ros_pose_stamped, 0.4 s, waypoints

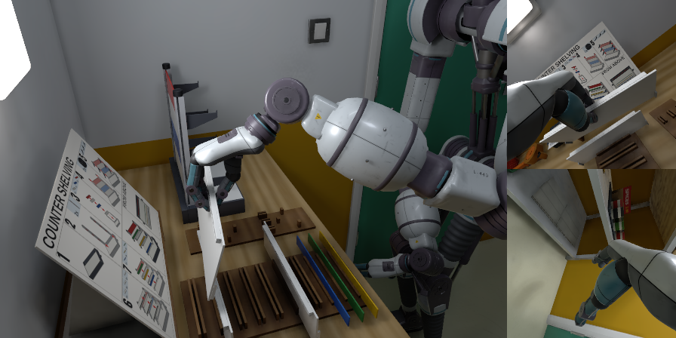R 234 -2 464, -10 -67 -73, 98 -18 3, 119, tips 21 -14 152, 30 130 154, 6 130 154. L 828 354 1104, 19 6 -98, -98 -4 -19, 0, tips 22 -47 152, 30 -65 154, 8 -65 153. Base. Camera 838 1021 1534, -13 -87 -48, -99 16 -3
right_pose: {position: {x: 0.2343, y: -0.0020, z: 0.4642}, orientation: {x: 0.717, y: 0.592, z: -0.272, w: 0.245}}
right_gripper: {position: 0.1190}
right_thumb: {thumb_x: 0.0213, thumb_y: -0.0136, thumb_z: 0.1519}
right_index: {index_x: 0.0299, index_y: 0.1297, index_z: 0.1536}
right_middle: {middle_x: 0.0058, middle_y: 0.1303, middle_z: 0.1545}
left_pose: {position: {x: 0.8281, y: 0.3541, z: 1.1037}, orientation: {x: -0.719, y: 0.688, z: -0.048, w: 0.085}}
left_gripper: {position: 0.0000}
left_thumb: {thumb_x: 0.0221, thumb_y: -0.0472, thumb_z: 0.1522}
left_index: {index_x: 0.0301, index_y: -0.0648, index_z: 0.1538}
left_middle: {middle_x: 0.0078, middle_y: -0.0652, middle_z: 0.1530}
base: {forward: 0.0000, left: 0.0000, turn_left: 0.000}

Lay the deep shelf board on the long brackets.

right_pose: {position: {x: 0.2346, y: -0.0021, z: 0.4642}, orientation: {x: 0.717, y: 0.593, z: -0.273, w: 0.245}}
right_thumb: {thumb_x: 0.0212, thumb_y: -0.0135, thumb_z: 0.1519}
right_index: {index_x: 0.0300, index_y: 0.1295, index_z: 0.1536}
right_middle: {middle_x: 0.0057, middle_y: 0.1302, middle_z: 0.1545}
left_pose: {position: {x: 0.8155, y: 0.3385, z: 1.1026}, orientation: {x: -0.714, y: 0.691, z: -0.056, w: 0.094}}
left_thumb: {thumb_x: 0.0283, thumb_y: -0.0927, thumb_z: 0.1267}
left_index: {index_x: 0.0280, index_y: -0.0350, index_z: 0.1376}
left_middle: {middle_x: 0.0071, middle_y: -0.0521, middle_z: 0.1454}
